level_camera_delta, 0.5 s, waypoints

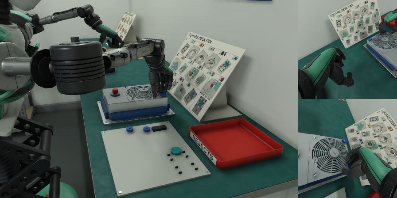R 35 347 827, 0 100 -1, 34 1 94, 30, tips 15 29 124, 21 82 126, 4 67 125, -12 74 122, -27 74 109. L -175 262 1102, 7 95 -30, -98 0 -22, 31, tips 16 -15 107, 16 -78 107, 6 -43 74, -10 -40 66, -22 -39 59. Base. Camera 433, 1 42 91, 100 -2 0

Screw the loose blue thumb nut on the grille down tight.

R527502501500500501497t500496500i501486500m500500500r500494500l500497500 L503501500500500500499t499500500i500500500m500500500r500500500l500500500 B500500499
